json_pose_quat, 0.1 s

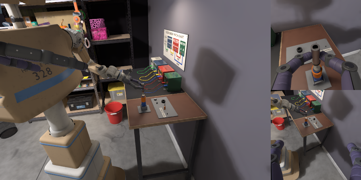R 347 -256 1390, 26 80 -55, 97 -24 11, 126, tips 0 -74 146, 0 74 147. L 413 355 1027, 87 4 -49, 5 -100 0, 11, tips 0 14 146, 0 -13 146. Base. Camera 565 -479 1468, -21 85 -48, 98 20 -7
{"right": {"position": [0.347, -0.256, 1.390], "rotation": [0.254, -0.675, -0.564, -0.404], "gripper": 0.126, "thumb": [0.000, -0.074, 0.146], "index": [0.000, 0.074, 0.147]}, "left": {"position": [0.413, 0.355, 1.027], "rotation": [0.013, -0.862, -0.022, -0.507], "gripper": 0.011, "thumb": [0.000, 0.014, 0.146], "index": [0.000, -0.013, 0.146]}, "base": [0.000, 0.000, 0.000]}

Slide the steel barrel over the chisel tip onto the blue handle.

{"right": {"position": [0.348, -0.256, 1.390], "rotation": [0.253, -0.675, -0.564, -0.404]}, "left": {"position": [0.413, 0.355, 1.010], "rotation": [0.012, -0.862, -0.023, -0.506], "gripper": 0.000, "thumb": [0.000, 0.001, 0.140], "index": [0.000, 0.004, 0.138]}}
